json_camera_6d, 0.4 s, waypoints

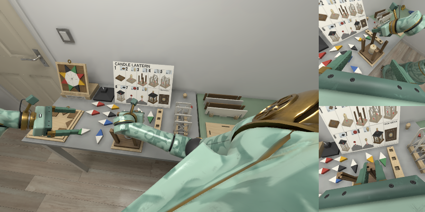R -122 36 714, 7 -19 98, 100 7 -6, 18. L -363 62 555, 72 9 69, 47 67 -57, 110. Base. Head -38 49. Camera 1544, 0 -66 -76
{"right": {"position": [-0.122, 0.036, 0.714], "rotation": [0.053, -0.980, -0.191, 0.996, 0.065, -0.060], "gripper": 0.018}, "left": {"position": [-0.363, 0.062, 0.555], "rotation": [0.515, -0.733, -0.445, 0.467, 0.675, -0.571], "gripper": 0.110}, "base": [0.000, 0.000, 0.000], "head": [-0.661, 0.856]}

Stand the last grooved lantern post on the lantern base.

{"right": {"position": [-0.125, 0.040, 0.717], "rotation": [0.071, -0.979, -0.188, 0.993, 0.088, -0.080], "gripper": 0.000}, "left": {"position": [-0.363, 0.062, 0.555], "rotation": [0.515, -0.734, -0.443, 0.471, 0.673, -0.570], "gripper": 0.110}, "base": [0.000, 0.000, 0.000], "head": [-0.659, 0.855]}
